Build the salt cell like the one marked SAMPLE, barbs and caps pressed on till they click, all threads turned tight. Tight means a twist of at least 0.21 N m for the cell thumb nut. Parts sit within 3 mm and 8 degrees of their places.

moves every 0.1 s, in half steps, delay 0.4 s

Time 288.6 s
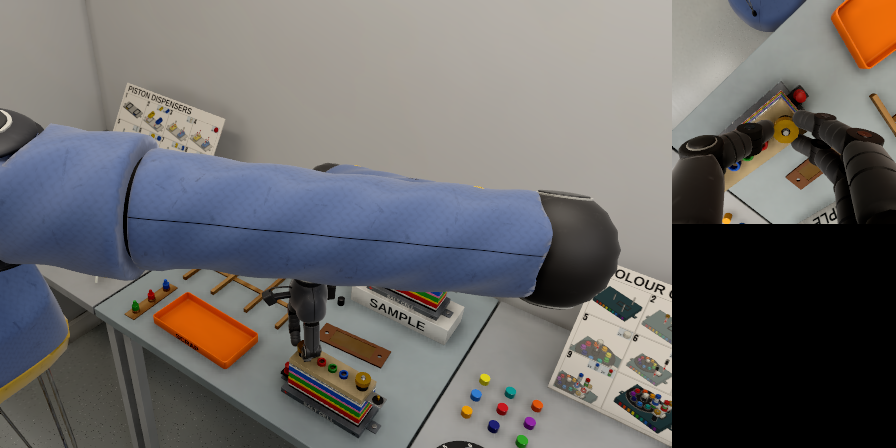C534 R495705441500600502488498599018t500478676i515519678m485520678e553579360

R496496501499552502500t500506498i500496499m500496499
R496496499499524502500t500499500i500499500m500499500
R496494499500494500500t500498500i500501500m500501500
R496496499501462498500t500497500i500503500m500502500e499496496
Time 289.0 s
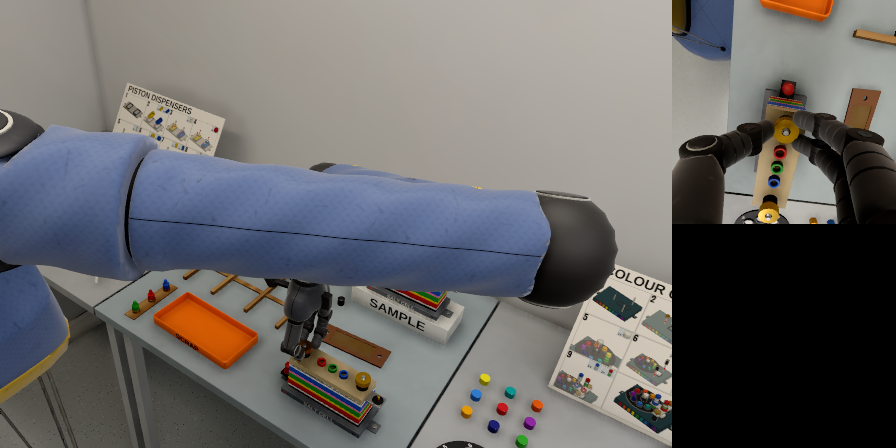C534 R495705441501600502552498585018t500478676i515519678m485520678e553580361

R498496499500436500500m500502500
R498496499500418500500
R501498498500410500500e501492488
R501498498500408500500
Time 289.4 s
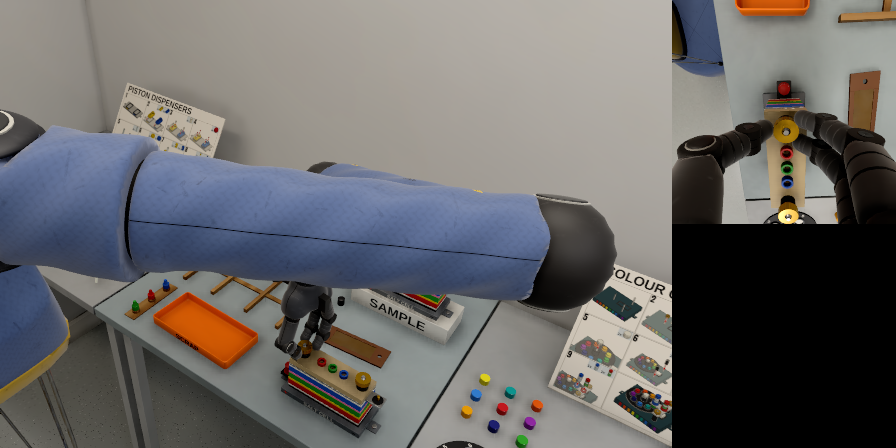C534 R495705441501600502560498580022t500476676i515521678m485521678e553580360

R500496500501406498500t500501500
R498496499501406498500t500499500i500502500m500502500e499498496
R498498501500406500500
R499498502500406500500e501492496
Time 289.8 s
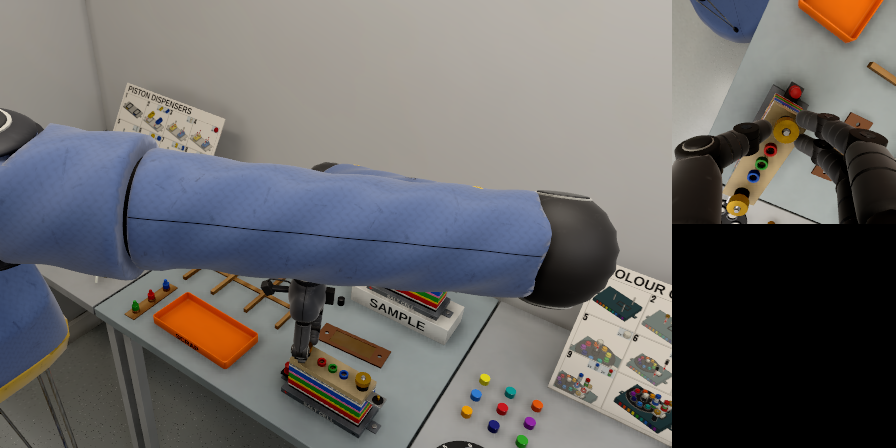C534 R495705441500600502505498600025t500475676i515523678m485523678e553579360

R498496501500402500500
R498496501500402500500
R498498501500404500500e499496502
R498498501500404500500
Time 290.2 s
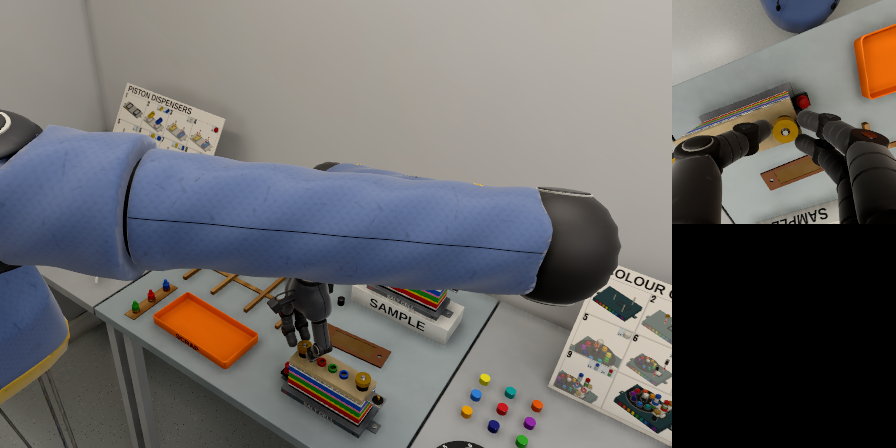C534 R495705441499600501440498580028t500474676i515524678m485524678e553578360

R498496501500402500500e501492502
R498498501500402500500
R497496503502402499500e498492506
R496498501502402499500
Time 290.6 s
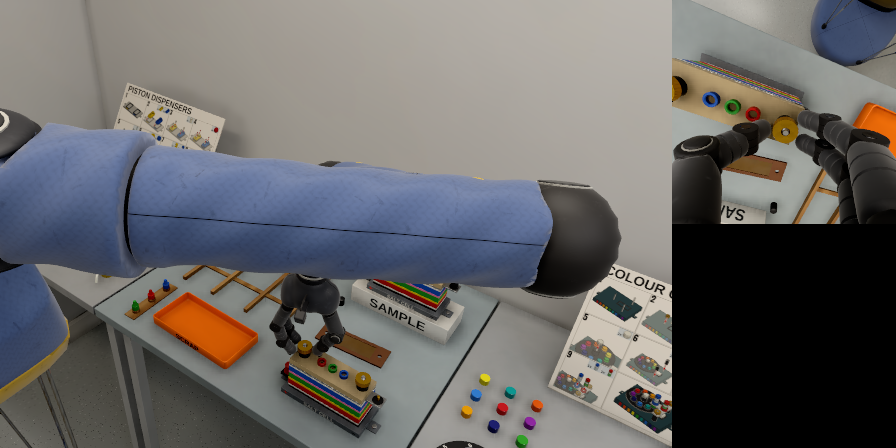C534 R496705441498600500402498520028t500474676i515525678m485525679e553577361

R496496501500402500500e500492506
R496496501500402500500
R496496501500404500500e500490506
R494498498501402498500
